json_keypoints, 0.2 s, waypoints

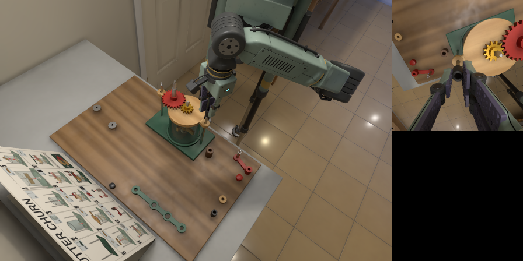R 568 -18 231, 0 0 -100, -60 -80 0, 15. Base. Camera 1025 50 807, -54 -11 -84, -36 93 11
{"arm": {"points": [568.4, -17.9, 351.3, 578.8, -3.7, 231.3, 557.8, -31.8, 231.3]}, "base": [0.0, 0.0, 0.000]}

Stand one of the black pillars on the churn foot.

{"arm": {"points": [569.0, -17.1, 341.6, 577.5, -5.4, 221.6, 560.2, -28.4, 221.6]}, "base": [0.1, -0.1, 0.000]}
